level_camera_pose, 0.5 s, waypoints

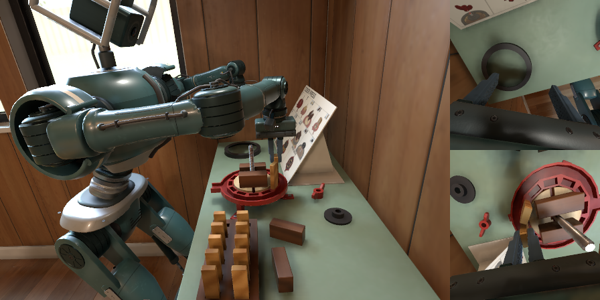R 120 338 732, 0 100 0, -100 0 8, 11. L 34 311 1081, 1 100 -1, -57 0 -82, 91. Base. Camera 480, -4 38 93, 100 10 0
R530584433500600500400500508011 L508578520501600499443500418091 B500500500

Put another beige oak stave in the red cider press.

R530586433499600500400499508000 B501500500
